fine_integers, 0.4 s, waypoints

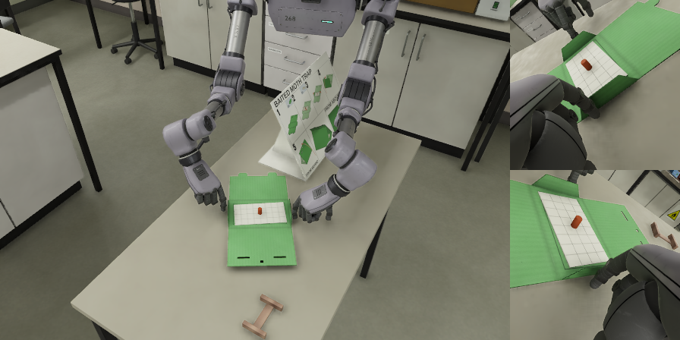R 621 -203 20, -2 -3 -100, 57 82 -4, 54, tips 15 0 124, 25 93 126, 5 43 74, -11 40 66, -27 37 59. L 623 99 19, -1 3 -100, -23 97 3, 54, tips 15 1 124, 25 -93 125, 5 -43 74, -11 -40 67, -27 -37 60. Base. Camera 1448 100 921, -73 -15 -67, -21 98 1
62120,-20347,1966,-9291,-29880,543,5363,1521,-39,12413,2474,9338,12591,500,4310,7406,-1132,4014,6577,-2700,3738,5914,62254,9892,1901,3688,-31156,-506,5381,1501,52,12428,2473,-9313,12539,500,-4346,7392,-1128,-3990,6653,-2696,-3724,5988,0,0,0

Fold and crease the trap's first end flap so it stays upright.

62476,-19146,1982,-9283,-29888,543,5392,1443,-63,12408,2490,9287,12595,500,4309,7395,-1142,4013,6587,-2707,3736,5922,61771,9378,1903,3347,-31183,-525,5405,1521,15,12447,2499,-9291,12542,500,-4397,7413,-1142,-4025,6643,-2697,-3723,5997,2,3,0
